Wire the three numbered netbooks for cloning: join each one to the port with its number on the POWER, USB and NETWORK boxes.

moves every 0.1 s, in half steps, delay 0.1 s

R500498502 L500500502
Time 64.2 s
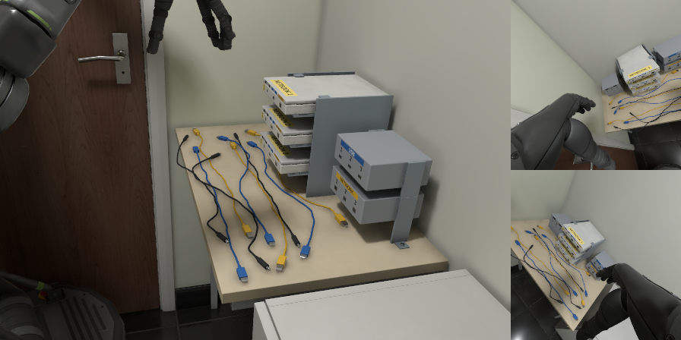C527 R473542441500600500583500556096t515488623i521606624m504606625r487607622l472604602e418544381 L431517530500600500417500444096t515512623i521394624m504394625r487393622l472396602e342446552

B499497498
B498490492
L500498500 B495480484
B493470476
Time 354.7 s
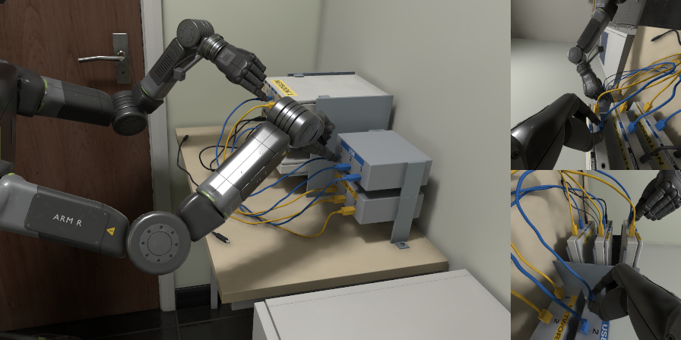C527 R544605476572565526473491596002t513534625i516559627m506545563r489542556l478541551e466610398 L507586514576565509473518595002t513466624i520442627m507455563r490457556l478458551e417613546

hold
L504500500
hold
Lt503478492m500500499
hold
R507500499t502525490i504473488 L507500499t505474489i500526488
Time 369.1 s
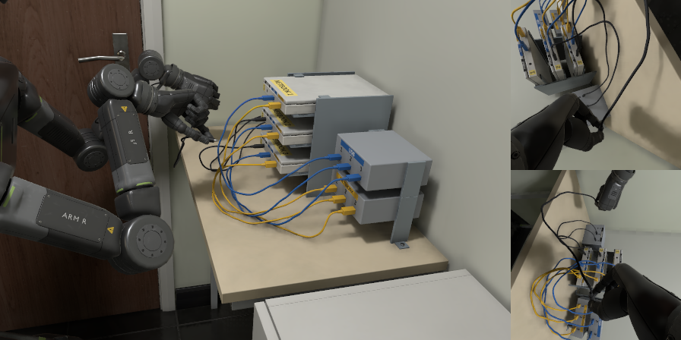C527 R475596484578562488522491597000t513536624i516557626m507544567r490542560l478540554e457619418 L475616578547555569425484564000t512466625i516447626m506456565r490458557l479459552e388639549

R478454595501460503500t501510497i501491497r500501498l500501498e540406508 L549502513513536512500l500500499
R488456597502462501500t502511497i501490497m500501497r500501497e534404505 L551504512513536512500
R508462596502464501500i502489497l500501498e524416504 L553504513512536513500
R533468593501466503500m500500498e518426503 L557504515512536513500
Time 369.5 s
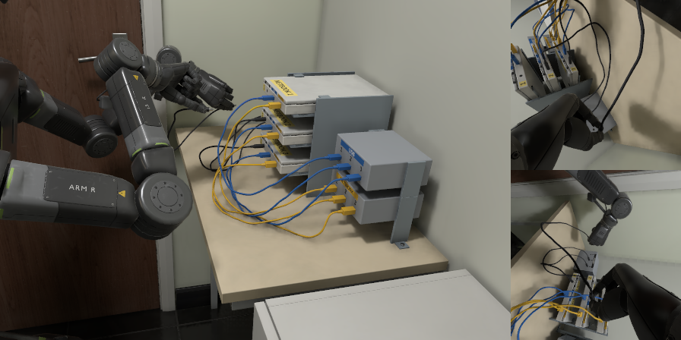C527 R472588504578562508496492600000t512537624i516557626m507545565r490543557l478541552e464600420 L486617580558554561445471578000t512466625i516447626m506455563r490457556l478458551e394630554

R565480579501470503500i502489496r499501499e512452498 L560504516510536513500
R589492558504474502500e506476496 L562504517510534513500t503487496i501506498m500500499r500499499
R598500540504484502500 L562502517511530511500t503486495i501506497
R594502530e502480501 L559502513510524508500t503485495i501507497
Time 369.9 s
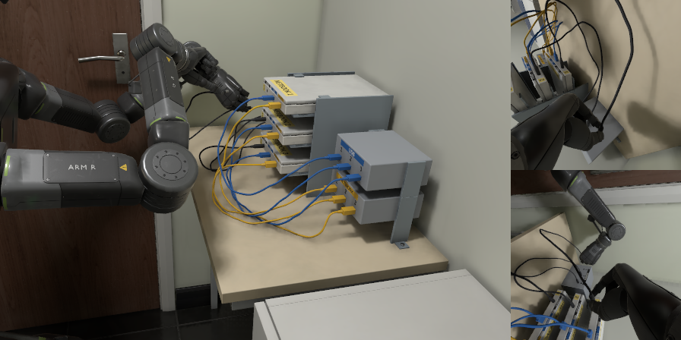C527 R485585520574563523477492597000t511537624i516556626m507545563r490543556l478542551e465593420 L499618584566556550468461586000t512466625i516447626m506455563r490457556l478458551e404618555

R573504521e504472502 L549504512i501507497
R557502515e504476502 L539500510502504501500i501507497
R536502506 L524500504
R521500502t503507498i501493498 L513496501t503488497i501505498
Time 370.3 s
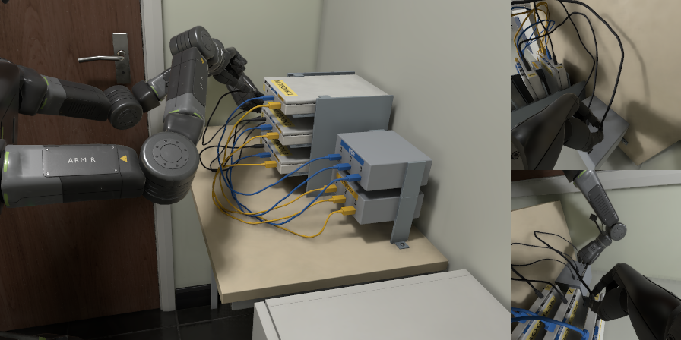C527 R498585525574563524476492597000t511537624i516556626m507545563r489543556l478542551e466588421 L509620586569557546476458587000t512466625i516447626m506455562r490457556l478458551e411610554

R509498499t503505499i500495499m500500501r500499501l501499501 L504496500t503491498i501503499m500500502r500501501l501500501
Rm500499502r500499502l501499502 Lm500501503r500501502l501501502
Rm500499503r500499503 L501498498m500501504r500501503
Ri501494498l501499502 Ll500501502
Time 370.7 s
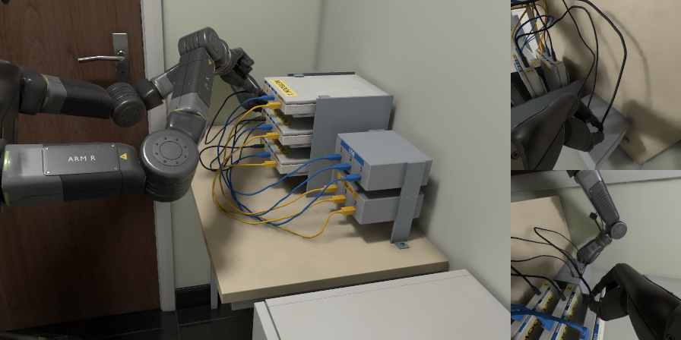C527 R500586525574563524476492597000t513536624i516557627m507544565r490542558l478541553e466588421 L510620587569556546476458587001t513467625i517447626m506456565r490458557l479459552e412609554

R499498497500498500500
hold
hold
Lm500500501r500501501l501500501
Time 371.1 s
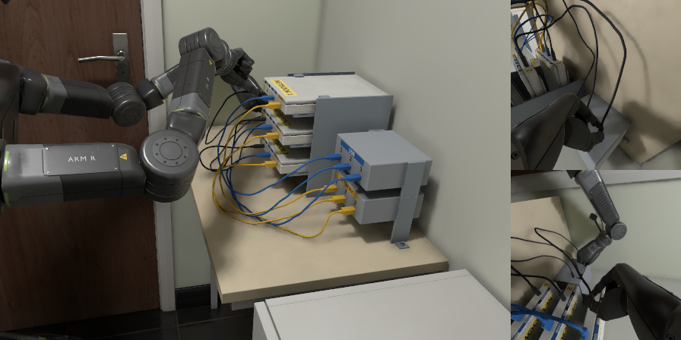C527 R500586526573563525475492596000t513536624i516557626m507544566r490542560l479540554e466588421 L510620587569556546476458587000t513467625i517447626m506456567r490458559l478460554e412609554

R502498496t501507498i501494498m500500501r500499500 L499498497501498498500t502489497
R505498498499502502500e499490502 L501500498502496496500i500504498l501500500
R509498499498504504500e499482502 L504500500502496494500
R506498500e500478500 L504498500m500500499r500500499
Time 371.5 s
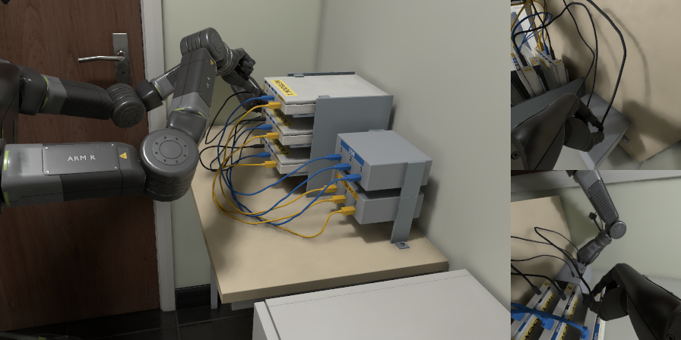C527 R502586526573564523476492597000t513536624i516557626m507544567r490541560l479540554e466586421 L511620587569555548474458587000t513467625i516447626m506456567r490459560l479460554e411610553

R504500500e500486500 L504496500501498498500
R503498497 L503496499
R503496497 L503496497
R505496498 L503496497
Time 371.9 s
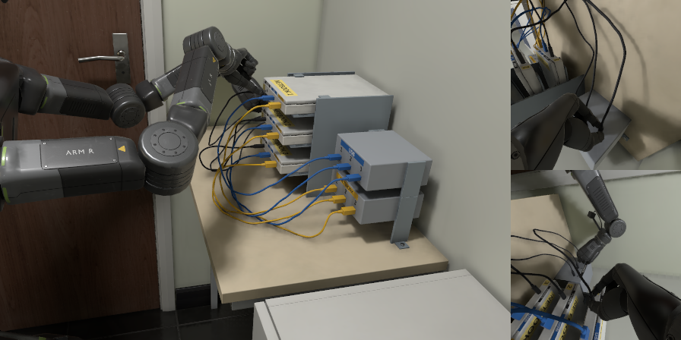C527 R503586526573565523477492597000t513536624i516557626m507544567r490541560l479540554e466584420 L512620587569554549472458586000t513467625i516447626m506456566r490459559l479460554e412610553

R504496500 L503496497
R503498499
R503498499 L501498498
R503498497
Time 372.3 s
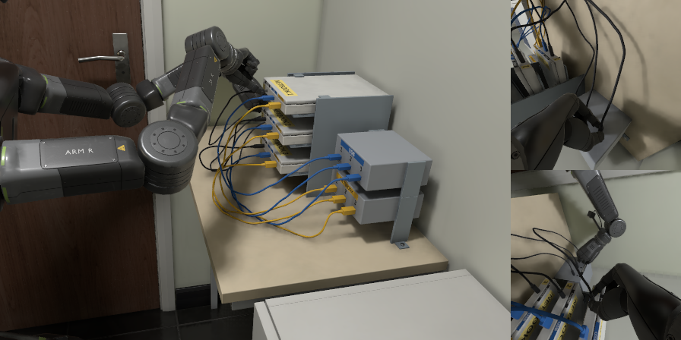C527 R503586526573565523477492597000t513536624i516557626m507544567r490541560l479540554e466584421 L512620587569554549472458586000t513467625i516447626m506456566r490459559l479460554e412609553

R503498497t501507498i501493498m500500499r500501499l500501499 Lt502488496
Rt501508497i501492497m500500498 L501496498t502486496i501505498m500500499r500499499l500499499
Rt501510497i502490497r500501498l500501498 Lt502485496i501506498m500499498r500499498
Rt501511496i502489496m500500497r500501498 Lt502484495i501507497l500499498
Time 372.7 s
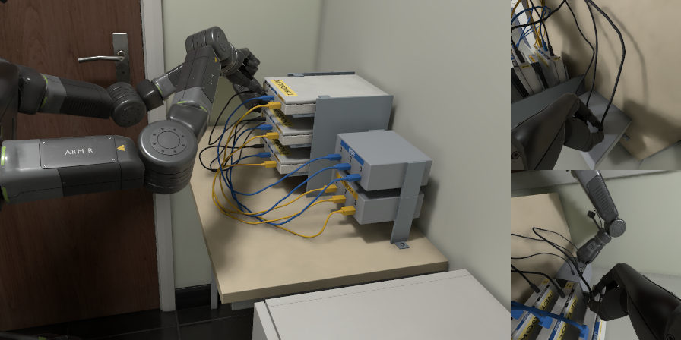C527 R504586526573565523477492597000t513537624i516557626m507544566r490542559l478541553e466584421 L513620587569554549472458586000t513466625i516447626m506456566r490458558l478459553e413609553

Rt501512496i502488496m500501498r500501498l500501498 Li501508497m500499498r500499498
Rt501513496i501487496m500501498 Lt502483494i502509496m500500498
Rr500500499 Lt502483495l500500499
Rt502514495i502486495r500500499 Lt502482494i502510496r500500499
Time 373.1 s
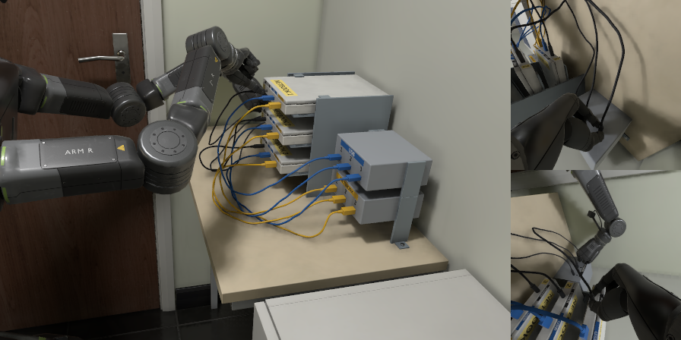C527 R504586526573565523477492597000t513537624i516557626m507545563r490543557l478542551e466584421 L513620587569554549472458586000t513466625i517447626m506455563r490457557l478459552e413609553

R503500497t502515495i503485494 L501498498t502481494i501511495
R506500496m500500499 L503498499i501511495
R510500496 L505498498
R513502495 L507498499
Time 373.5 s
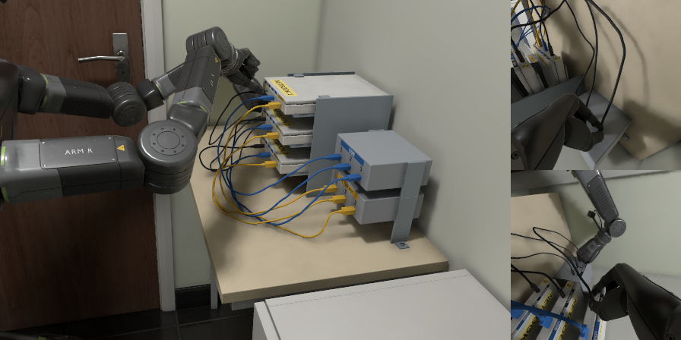C527 R504586526573565523476492597000t513537624i517556626m507545563r490543556l478542551e466584421 L513620588569554549472458586000t513466625i516447626m506455563r490457556l478459551e413609552

R513502495 L507498499
R513502495
R510502496
R505500498 L501498498
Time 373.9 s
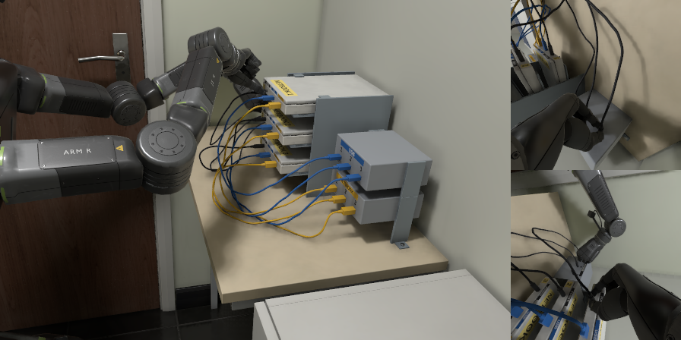C527 R505586526573565523476492597000t513537624i517556626m507545563r490543556l478542551e466584421 L513620587569554549472458586000t513466625i516448626m506455563r490457556l478459551e413608552

R503500497 L498498499
R501498498 L498498499
hold
hold
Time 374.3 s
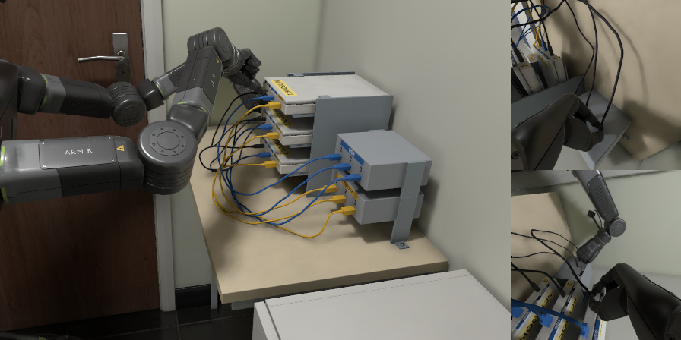C527 R505586526573565523477492597000t512537624i517556626m507545563r490543556l478542551e466584421 L513620587569554549472458586000t513466625i516448626m506455563r490457556l478459551e413609552

hold
hold
hold
R503498499t503515495i501486495
R504498502e500488500 L503498499
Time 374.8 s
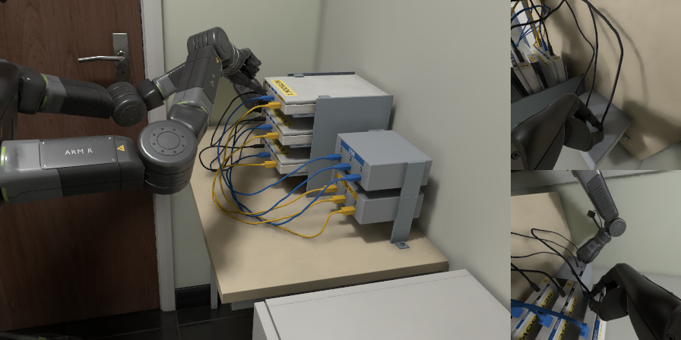C527 R504586526573565523477492597000t512537624i517556626m507545563r490543556l478542551e466584421 L513620587569554549472458586000t513466625i516448626m506455563r490457556l478459551e413609552

R508500501e501482498 L505498498
R512500496e502484496 L507498499
R513502495e502494496 L509498499t503480493i502510496
hold
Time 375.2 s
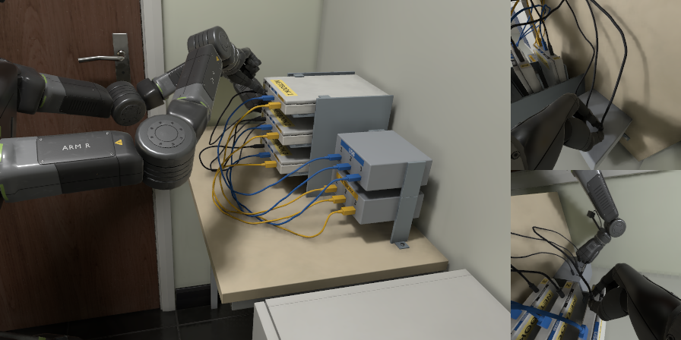C527 R505586526573565523476492597000t513537624i516556626m507545562r490543556l478542551e466581420 L513620588569554549472458586000t513466625i516448626m506455563r490457556l478459551e413608552

R510502497 L504500500
R508500497 L501498498
R503500497
R502500496 L499498497
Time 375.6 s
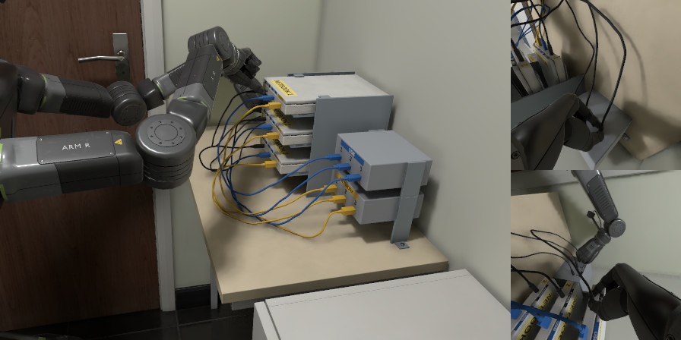C527 R505586527573565523476492597000t514537624i516556626m507545562r490543556l478542551e466581420 L513620587569554549472458586000t513466625i517447626m506455563r490457556l478459551e413608552

hold
hold
hold
Rt501508498i501492498 Lt501490497i501505498
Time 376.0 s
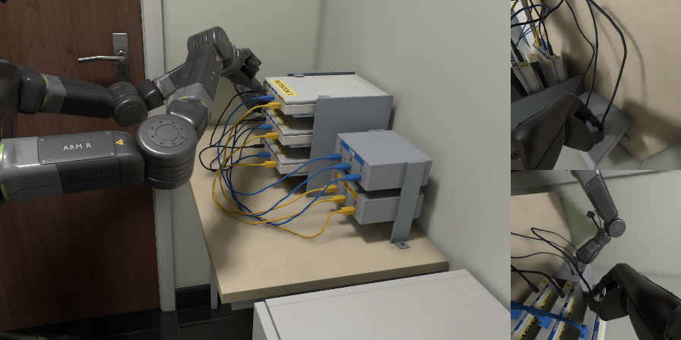C527 R504586527573565523476492597000t513537624i516557626m507545562r490543556l478542551e466581420 L513620587569554549472458586000t513466625i517447626m506455563r490457556l478459551e413609552

Rt500499500i500499500 Lt500501500i500499500
Ri500501500
Rt500498500i500501500 Lt500501500i499498501
Rt500498500i500502500 Lt500501500i499496501
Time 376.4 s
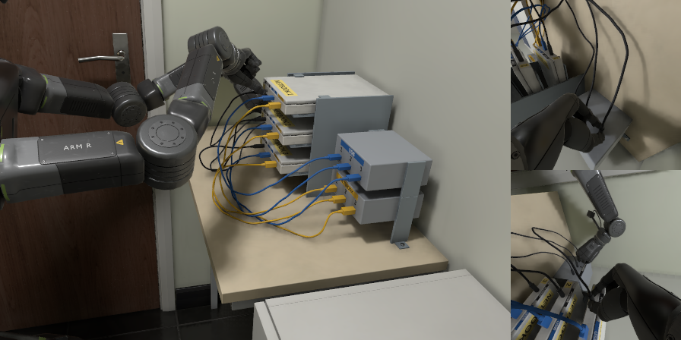C527 R505586526573565523477492597001t513535624i516558626m507545562r490543556l478542551e466581420 L514620587569554549472458586003t513469625i517448626m506455563r490457556l478459551e413609552

Rt500497500i500503500 Li499495501
Rt501496500i499505499m500499504r500498503l501498502 Lt501505499i499490499m500501504r500500503l500500502
Rt501498500r500497504l500499502 Lt501503499i499491500m500502505r500501504l500501503
Rt501499500i499502499m499499508r500498506l501498506 L496496498t501501499i499495499m500501508r500502507l501502506
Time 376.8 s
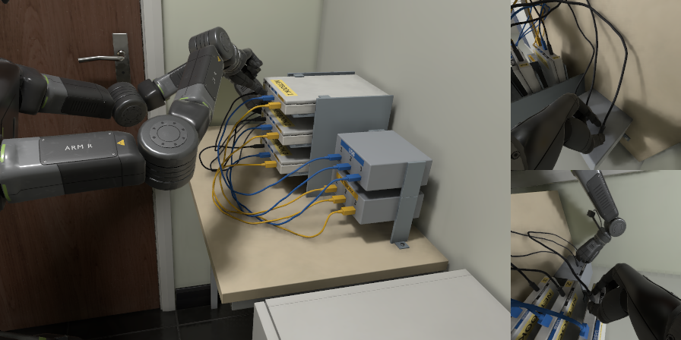C527 R505586526573565523477492597007t514532624i515562626m507544565r490541558l478540553e466581420 L514620587569554549472458586009t514472624i516439626m506456566r490458558l478459553e413609552

Rt501500500m499500505l500500504 Lt501497500
R494498498i500499500r500500503l500499502 L496496498m500499504r500500503l500500503
R491498496m500500502r500500502l500500502 L494498500t501497500m500500502r500500502l500500502
R487500495m500500502r500500502 L493498501m500500502r500500502l500500502
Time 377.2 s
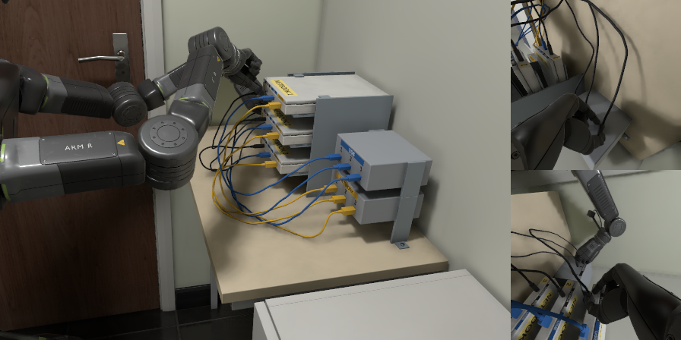C527 R505586526573565523477492597007t515532624i515563626m506544570r490540563l478540556e466581420 L513620588569554549472458586007t515469624i515438626m506456572r490459563l478460557e413609553

R489500495m500500502r500500502 L493500501m500500502
R491500496m500500502r500500502l501500502 L495498502r500500502
Rm500500502r500500502
Rm500500502
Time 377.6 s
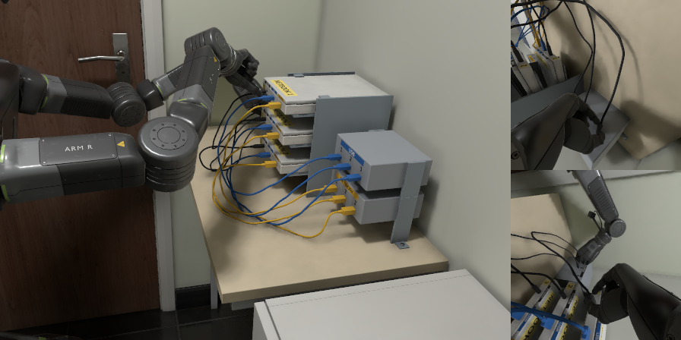C527 R503587526573565523477492597006t515532624i515562626m506543573r490540566l479540559e466582419 L512621589569554549472458586007t515469624i515438626m506457574r490459566l478461559e412609553

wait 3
R499498497 L498498495
R500500496t500502500i500497500 Lt500498500i500504500
Rt500505500i500495500 L500498496t500496500i501506500
R500498496i501495500 Lt500496500i501506500
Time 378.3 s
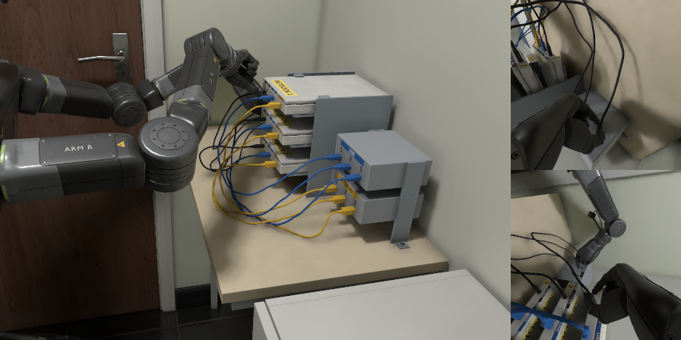C527 R503587526573565523477492597005t515532624i515561626m506543574r490540566l479540559e467582419 L512621588569554549472458586005t515468624i515439626m506457574r490459566l478461559e412609553

Rt500504500i501494500 Lt500496500i501506500
Rt500501499i500498499 Lt500499500i500503499
Rt501507498i501492497m500500499r500500499l500500499 Lt500494498i501508497m500500499r500500499
Rt501513495i502487494m500500497r500500497l500500497 Lt501487495i502514494m500500497r500500497l501500497
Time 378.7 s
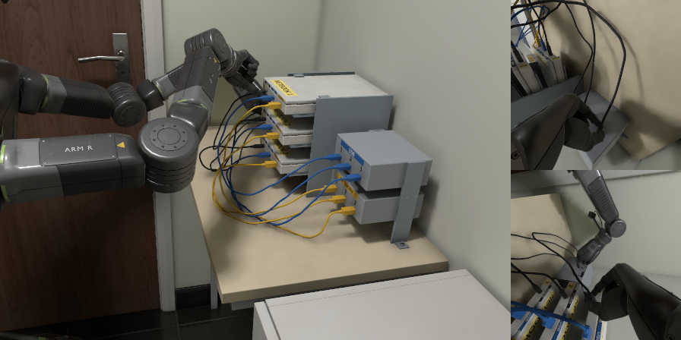C527 R503587526573565523477492597001t515535624i516558626m506544574r490540566l479540559e467582419 L513621588569554549473458586001t515466625i516443626m506456574r490459566l478461559e412609553

Rt502516494i503484494 Lt502483494i503516493
Rm500500497r500500497 L497496497m500500497r500500497
Rm500500497r500500497l501501498 Li503516494m500500497r500500497l501500498
R496496498m500500497l501501498 L497496497m500500497l500500498
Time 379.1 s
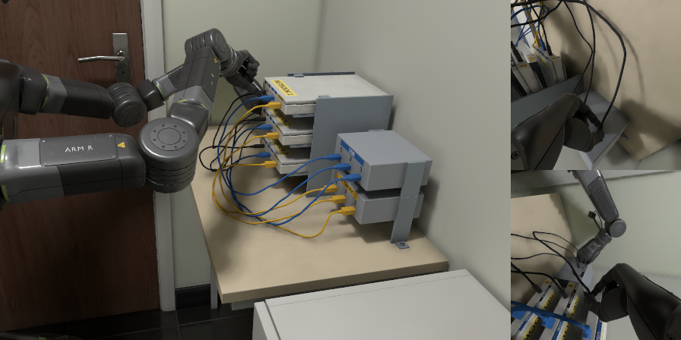C527 R503587526573565523477492597000t515537624i517557625m506544571r490540563l479540557e467582419 L513621588569554549472458586000t515465624i516445625m507456570r490459563l479460556e412609553

R498494499t502514495m500500497r500500497l501501498 L499494497m500500497r500500497l500500498
R498492499m500500497r500500497l500500498 L499492497
Lm500500497r500500497l500499498
Rm500500497r500501497l500500498
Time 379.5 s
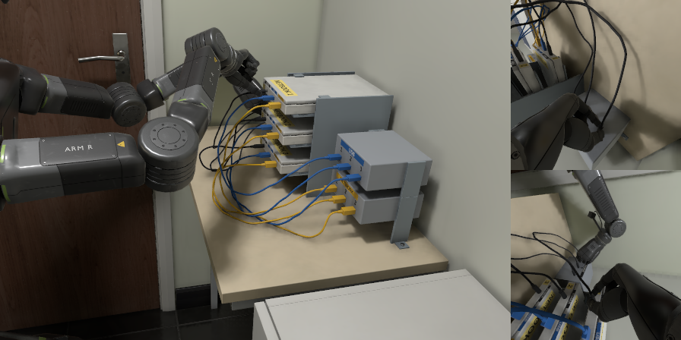C527 R503586526573565523477492597000t515537624i517557625m506544567r490540559l479541554e466582420 L513620588569554549473458586000t515465624i517445626m507456567r491459560l479460554e413609553

hold
Rm500500497l500501498 Lm500499497r499499498l500499498
hold
Rm500501498r499501499
hold
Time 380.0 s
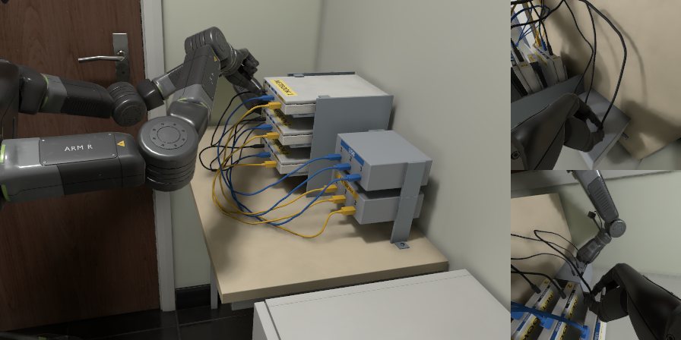C527 R503586526573565523477492597000t515537624i517557625m506544563r490541557l478541551e466582420 L513620588569554549473458586000t515465624i517445626m507455563r490459557l478459551e413609553

R501498498t502517494i503482492r500501499 L500496496t502481493i502518492r500498499
R501496498i503481492r500502499 L502494494t503481493
R505496498 L504494495
R508498497t501518494 L507494499
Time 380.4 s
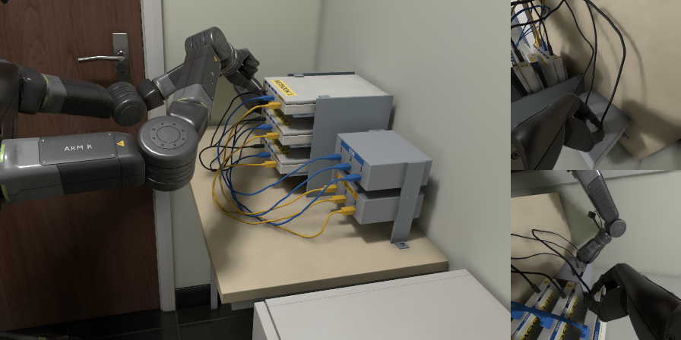C527 R504586526573565523477492597000t517537624i521556625m506545563r490543556l478542551e466582420 L513620588569554549473458586000t516465624i516445625m507455563r490457556l478459551e413609553

R512500496 L511496500
R517502496 L513498501
R519502497 L514498503
R518502499t501518493
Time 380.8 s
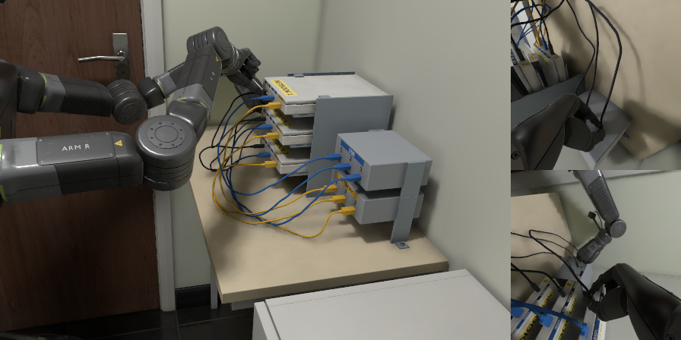C527 R504586526573565523476492597000t517537624i522556625m506545563r490543556l478542551e466582420 L514620588568555548473458586000t518464624i516445625m507455563r490457556l478459551e414607552

L511498505t499481492i503518492
hold
hold
Rt502518493i498481491 Lt497482494
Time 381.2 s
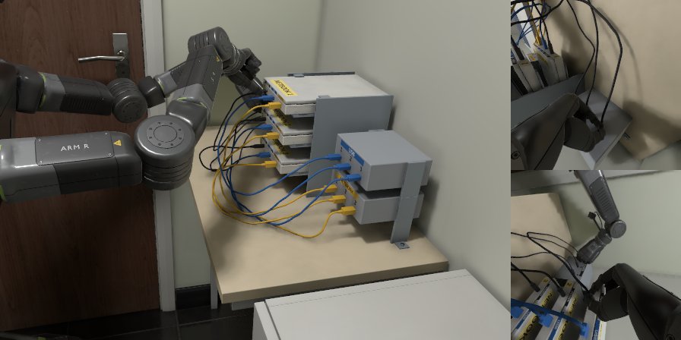C527 R505586526572565523476492597000t518537624i522556625m506545563r490543556l478542551e466582420 L514620588568555548473458586000t519463623i516445625m507455563r490457556l478459551e415606552

R516502498500502500500
hold
hold
hold
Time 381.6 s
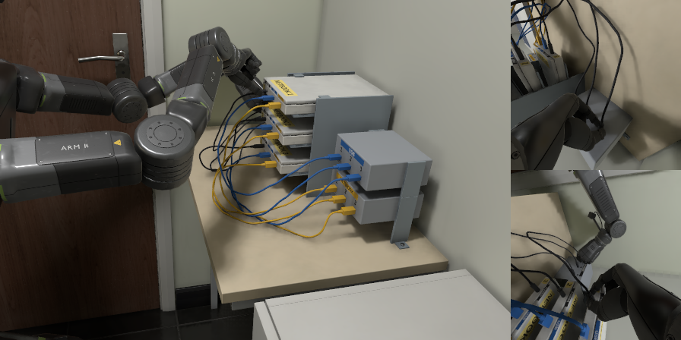C527 R505586526572565523476492597000t518537624i521556625m506545563r490543556l478542551e466582420 L514620588568555548473458586000t519463624i516445625m507455563r490457556l478459551e415606552

hold
R515498495t502518493i498480491 L509498504t496482492i503520491
R514496497t502519493 L508496506t496481492i504521491
R516496498i498479490 L510496508
R516496498
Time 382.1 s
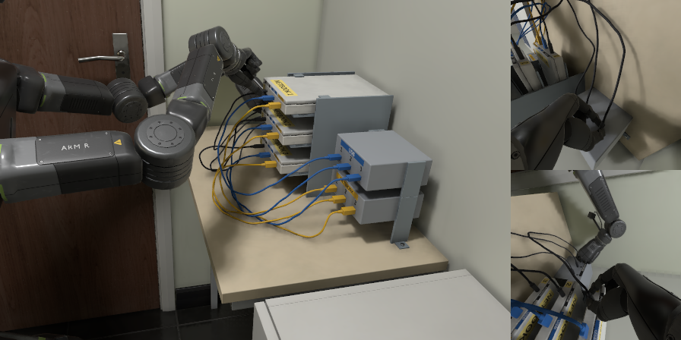C527 R505586526572565523477492597000t520536624i524556625m506545563r490543556l478542551e466581421 L514620588568555548473458586000t516463623i518445625m507455563r490457556l478459551e415606552

R519498497 L511498505
R519500495i501480491 L506500502t503491497i502511496
R521498491 L505500504t502504503i499494502m500501512r500503510l501502509
R522498494i503482492 Lt501501502
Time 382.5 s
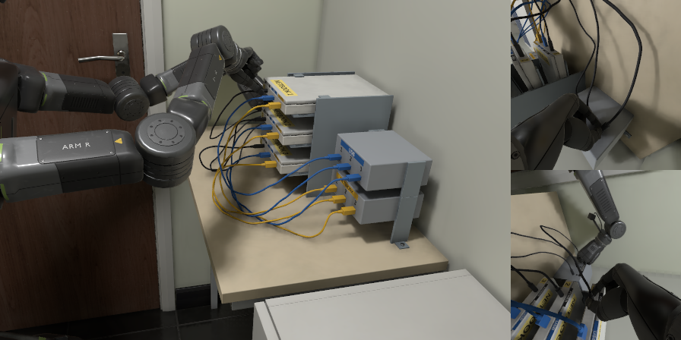C527 R506585527572565523476492597000t520537624i516556625m506545563r490543556l478542551e466581421 L516619589569554548473458586000t514459622i517449624m507455563r490457556l478459551e416604552

L505502504t501499501
R518502494t497519493i502481492 Lt501496500
Ri498479490 Lt501494498i501507498m500500499l500500499
Lm500500497r500500498l500500498
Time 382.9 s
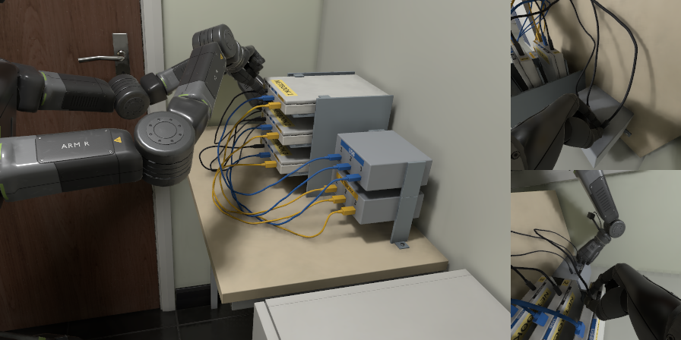C527 R506585527572565523476491597000t523537624i519556625m506545563r490543556l478542551e466581421 L516619589569554549472458586000t515459624i516445625m507456574r490460566l479461560e416603552

Rt496518493i502481492 Lt500495498i501508498r500500497l500500497
Lm500500497
Lt500494498r500499498
hold
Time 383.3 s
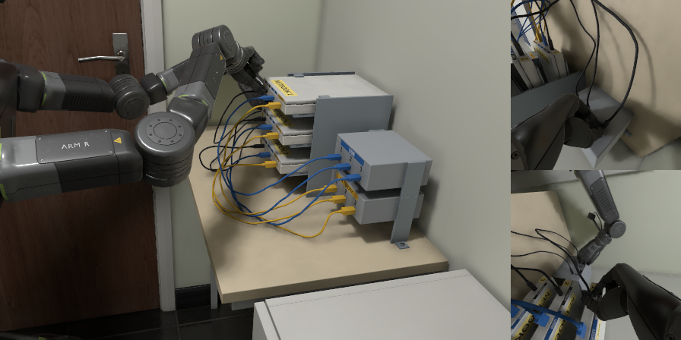C527 R506585527572565523476492597000t521537624i516556625m506545563r490543556l478542551e466581421 L516619589569554548472458586000t515459624i516447625m507456571r490460563l479461557e416603551

Rt495518493
hold
hold
R508500497t496512496i502487495 Lt500496499i501504499
R501498498t500503499i501497499 L499502502t500499500i500501500
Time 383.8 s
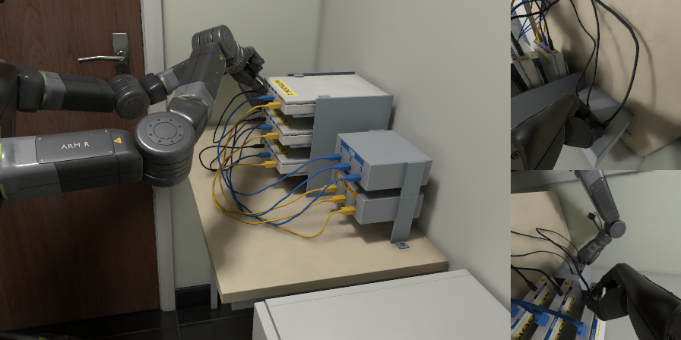C527 R506585527572565523476492597000t520537624i516556625m506545563r490543556l478542551e466581421 L516619589569554548472458586000t515459624i516447625m507456570r490459562l479461557e416603551

R497498497t501499500i500501500 Lt500501500i500499500
R497498497t501499500i500502500 L499500502t500502500i500498500
Rt500499500i499502500 L497500501t500503500i500497500
R497498497t500498500i499502500 Lt500503500i500497500
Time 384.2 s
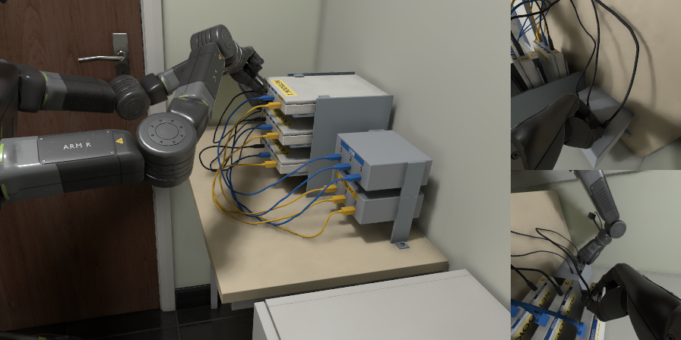C527 R506585527573565523477492597002t521535624i516559625m506545563r490543556l478542551e466581421 L516619589569554548473458586000t516460624i517446625m507456570r490459562l479461557e416604552

R492490494t500496500i499503500 L496498500t500509500i499491500m500500501r500500501l500500501
R487482490 L494498500t499510500i498490500m500500502r500500502l500500502
R477466478t498498500i500503500m500500502r500499502l500499502 L488498497i498490500
R467454465t496499500m500499507r500498506l500499503 L485498494t500502500i499496500m500500502r500500502
